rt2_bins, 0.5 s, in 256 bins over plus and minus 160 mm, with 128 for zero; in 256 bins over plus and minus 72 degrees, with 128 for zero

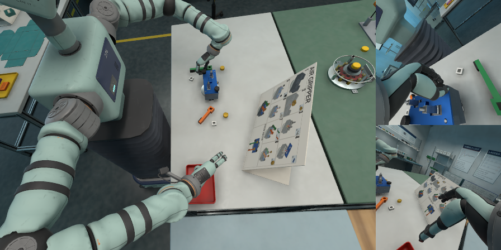R 386 -305 1087, 14 50 -85, 88 32 34, 81, tips 13 -10 103, 18 89 104, 3 90 105. L 403 227 949, 0 0 -100, 91 42 0, 12, tips 21 -29 103, 17 -52 104, 4 -55 104. Base. Camera 381 -485 1714, -8 46 -88, 99 -4 -12

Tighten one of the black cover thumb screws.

0 128 128 128 128 128 128 0 128 128 128 128 128 128 128 128 128 128 128 128 128 128 110 253 132 126 128 128 129 128 128 128 128 128 128 128
